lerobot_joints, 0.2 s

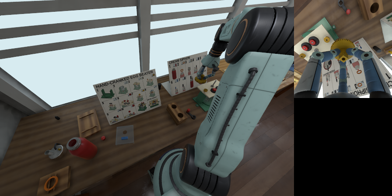R joints 48 22 84 4 71 -76, 363 -380 257, 1 2 -100, 89 45 2, 17, tips 0 -16 146, 15 9 146, -14 8 146. Torso joints 318. Base. Head -25 50. Camera 38 178 666, 58 -27 -76, -42 -91 0
{"j1.pos": 47.7, "j2.pos": 22.3, "j3.pos": 84.4, "j4.pos": 4.4, "j5.pos": 70.9, "j6.pos": -76.1, "grip.pos": 12, "thumb_x.pos": 0.0, "thumb_y.pos": -16.2, "thumb_z.pos": 145.6, "index_x.pos": 14.9, "index_y.pos": 8.8, "index_z.pos": 146.5, "middle_x.pos": -13.6, "middle_y.pos": 7.8, "middle_z.pos": 146.4, "t1.pos": 318.0, "forward.pos": 0.0, "left.pos": 0.0, "turn_left.pos": 0.0, "pan.pos": -25.0, "tilt.pos": 49.9}

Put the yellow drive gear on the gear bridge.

{"j1.pos": 52.5, "j2.pos": 28.4, "j3.pos": 74.0, "j4.pos": 4.1, "j5.pos": 75.1, "j6.pos": -72.9, "grip.pos": 1, "thumb_x.pos": 1.0, "thumb_y.pos": -3.5, "thumb_z.pos": 139.6, "index_x.pos": -5.9, "index_y.pos": -0.8, "index_z.pos": 134.5, "middle_x.pos": 5.4, "middle_y.pos": -0.7, "middle_z.pos": 135.4, "t1.pos": 318.0, "forward.pos": 0.0, "left.pos": 0.1, "turn_left.pos": 0.0, "pan.pos": -24.9, "tilt.pos": 50.0}
